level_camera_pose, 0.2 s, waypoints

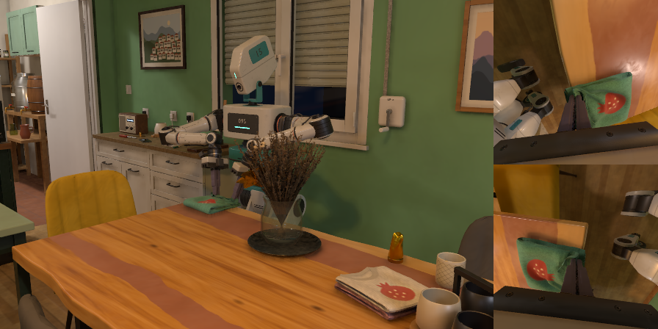R -142 546 2016, 5 94 -35, 72 21 66, 2. L -52 544 1923, -34 94 8, -72 -21 -66, 3. Base. Camera 1342, 0 20 98, 100 0 0
R464636754505594465572521566002 L487636731466594508428479434003 B500500500

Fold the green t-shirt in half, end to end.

R465636754505594465572521566016 L487636731466594508428479434016
